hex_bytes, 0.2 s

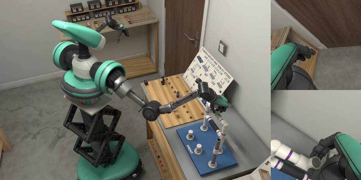R 380 1014 938, 2 100 0, 97 -2 23, 20, tips 14 29 124, 23 65 125, 6 65 125, -10 43 56, -22 42 51. L -167 991 1740, 0 100 0, -63 0 -77, 96, tips 15 12 123, 21 -106 124, 4 -106 125, -13 -107 122, -28 -104 102. Base. Camera 1298, -5 66 75, 100 7 0

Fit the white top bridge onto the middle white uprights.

800800800800800800C887F371584281087181C80388D833800800800800800800800800800800800800000800800800800800800800800800800800800800800800800800800
